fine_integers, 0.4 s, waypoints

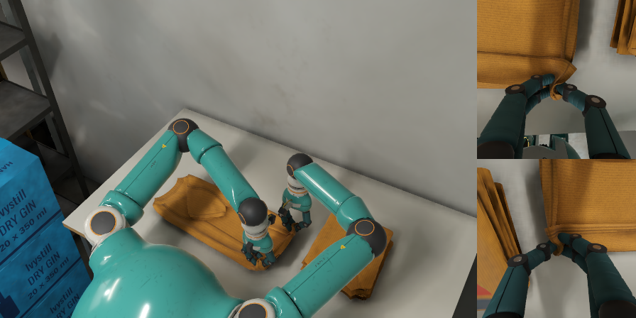R 518 -57 47, -9 -1 -100, -1 100 -1, 0, tips 0 -6 145, 12 10 147, -12 12 145. L 358 -49 48, 10 -2 -100, 0 -100 2, 2, tips 0 7 145, 12 -10 147, -12 -13 146. Camera -362 -589 1327, 55 46 -70, 60 -80 -5
51822,-5698,4654,179,-30542,179,35,0,-642,14514,1152,962,14708,-1151,1245,14521,35776,-4896,4823,31193,29,1522,161,0,692,14519,1151,-1037,14702,-1151,-1320,14563

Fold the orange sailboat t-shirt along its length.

51823,-6197,8184,171,-30529,311,0,0,2238,12600,1152,-1603,13355,-1151,-797,13560,35631,-5412,8366,31141,44,1513,0,0,-2208,12642,1151,1502,13352,-1152,839,13515
